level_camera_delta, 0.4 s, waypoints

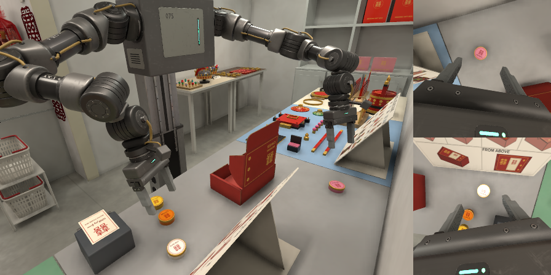R -131 383 458, 27 96 -11, -38 0 -92, 84. L 475 384 731, 11 96 -27, -93 0 -37, 84. Base. Camera 577, -2 43 90, 100 4 0

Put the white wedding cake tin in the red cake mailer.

R501600500 L500599499 B500500500
